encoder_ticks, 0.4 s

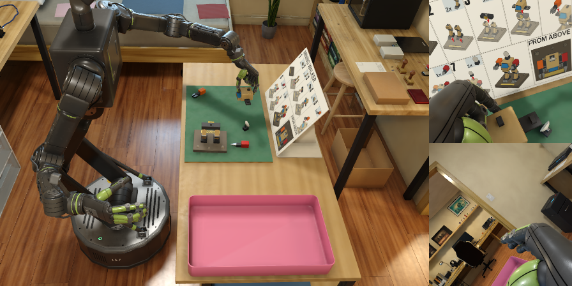R joints -31 11 81 114 115 -57 23, 219 -539 1097, 87 49 4, 49 -87 10, 96, tips 15 -12 123, 21 106 124, 4 106 125, -13 107 122, -28 104 102. L joints 63 31 -61 79 59 -65 55, 610 105 954, -13 -41 -90, -98 -7 18, 33, tips 15 -14 125, 14 -78 125, 6 -45 63, -10 -42 56, -22 -42 51. Torso joints 466. Base. Camera 383 -1183 1963, 6 69 -72, 100 -4 4
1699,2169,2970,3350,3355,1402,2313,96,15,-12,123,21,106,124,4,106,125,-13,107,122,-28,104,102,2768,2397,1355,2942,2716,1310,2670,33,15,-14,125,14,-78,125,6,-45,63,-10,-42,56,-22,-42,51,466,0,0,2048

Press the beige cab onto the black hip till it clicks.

1699,2169,2971,3350,3355,1402,2313,96,15,-12,123,21,106,124,4,106,125,-13,107,122,-28,104,102,2791,2378,1367,2918,2844,1286,2446,18,16,-48,116,19,-46,116,6,-45,63,-10,-43,56,-22,-42,51,466,0,0,2048
